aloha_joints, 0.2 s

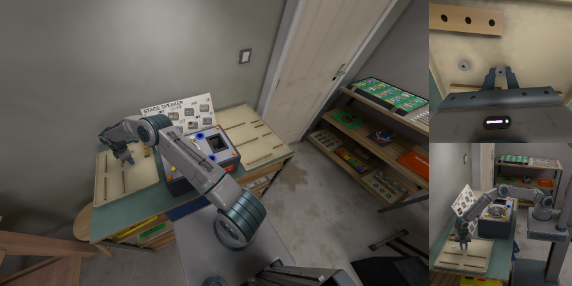R joints -22 68 25 58 -29 59 -52, 622 373 874, 1 -1 -100, -98 -18 -1, 24. Torso joints 592. Base. Camera -7 118 1599, 58 -27 -77, -42 -91 0
[-0.387, 1.194, 0.443, 1.016, -0.500, 1.023, -0.912, 0.22, 0.592, 0.000, 0.000, 0.000]

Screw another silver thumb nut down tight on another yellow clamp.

[-0.389, 1.195, 0.442, 1.013, -0.500, 1.028, -0.912, 0.16, 0.592, 0.000, 0.000, 0.000]
